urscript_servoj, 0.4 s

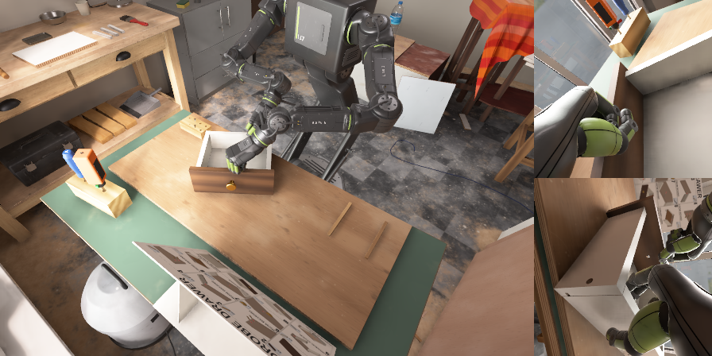R joints 53 5 -81 101 6 -88 30, 459 83 892, 41 -34 -85, 70 71 6, 37, tips 15 21 125, 24 72 126, 6 73 125, -10 41 63, -21 39 57. L joints 65 45 -73 88 53 -46 27, 612 188 916, 15 -5 -99, -91 38 -15, 0, tips 35 -65 102, 21 -42 64, 5 -41 63, -10 -37 59, -22 -38 54. Torso joints 445. Base. Camera 970 724 1594, -45 -49 -74, -75 67 1
servoj([0.9334, 0.0819, -1.4195, 1.7637, 0.1023, -1.5346, 0.5316]) # right
rq_move(158) # right
set_thumb([0.015, 0.021, 0.125]) # right
set_index([0.024, 0.072, 0.126]) # right
set_middle([0.006, 0.073, 0.125]) # right
set_ring([-0.010, 0.041, 0.063]) # right
set_little([-0.021, 0.039, 0.057]) # right
servoj([1.1327, 0.7768, -1.2688, 1.5420, 0.9210, -0.8077, 0.4691]) # left
rq_move(255) # left
set_thumb([0.035, -0.065, 0.102]) # left
set_index([0.021, -0.042, 0.064]) # left
set_middle([0.005, -0.041, 0.063]) # left
set_ring([-0.010, -0.037, 0.059]) # left
set_little([-0.022, -0.038, 0.054]) # left
set_torso([0.445])
set_base([0.000, 0.000, 0.0000])

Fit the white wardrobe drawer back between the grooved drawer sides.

servoj([0.9664, 0.0794, -1.4109, 1.7845, 0.1366, -1.5636, 0.5305]) # right
rq_move(159) # right
set_ring([-0.010, 0.041, 0.065]) # right
set_little([-0.021, 0.039, 0.060]) # right
servoj([1.1282, 0.7744, -1.2738, 1.5330, 0.9288, -0.8096, 0.4643]) # left
set_thumb([0.034, -0.065, 0.102]) # left
set_middle([0.005, -0.040, 0.063]) # left
set_torso([0.444])
set_base([0.000, 0.000, 0.0001])
